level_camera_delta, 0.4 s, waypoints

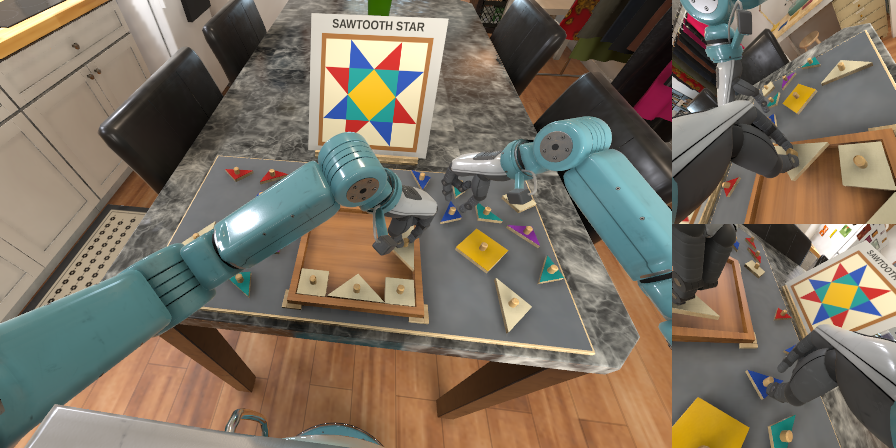R 244 449 418, 0 100 0, -61 0 79, 10, tips 16 29 125, 15 65 125, 6 44 74. L 124 435 313, 3 100 1, -89 3 -45, 1, tips 15 -35 124, 16 -58 126, 7 -44 64. Base. Camera 1418, 0 78 62, 100 0 0

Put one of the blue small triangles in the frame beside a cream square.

R499507500500500500501t500500500i499500500m500500500 L501511499499497500499t501494499i501506498m500500500 B500500500
